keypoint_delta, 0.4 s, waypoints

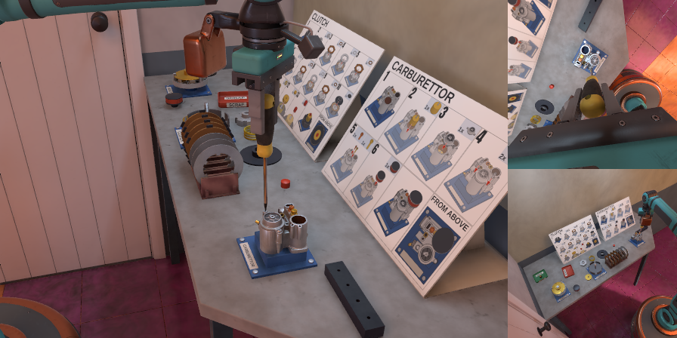R 15 319 703, 1 100 0, -49 0 -87, 33. Camera 581, 0 50 87, 100 0 0

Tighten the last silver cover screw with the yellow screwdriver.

R500505500495500492505500508
